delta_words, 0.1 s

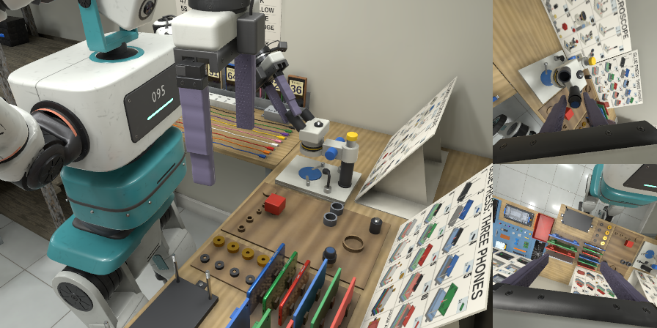R -29 247 420, 0 100 0, 33 0 94, 128. L 119 485 978, 45 71 -54, 44 -70 -56, 43. Base. Camera 1503, -1 55 83, 100 2 0

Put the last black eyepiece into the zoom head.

R right 0 L left 2 up 3 away 2 B500500500
